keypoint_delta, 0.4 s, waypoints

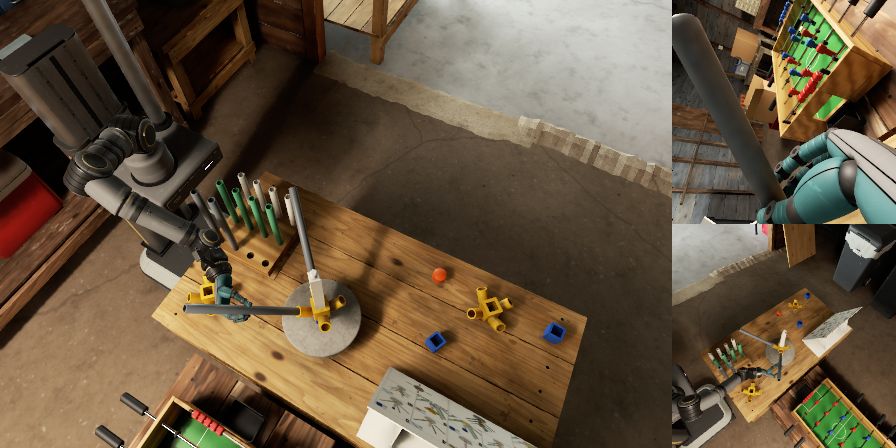R -245 961 324, 83 -25 -49, -29 55 -78, 14, tips 10 22 107, 19 49 105, 2 49 105. Base. Camera 1918, -3 87 50, 100 3 0

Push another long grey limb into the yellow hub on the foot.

R517515504495508490504492512t503526493i498489495m502488495 B500500500
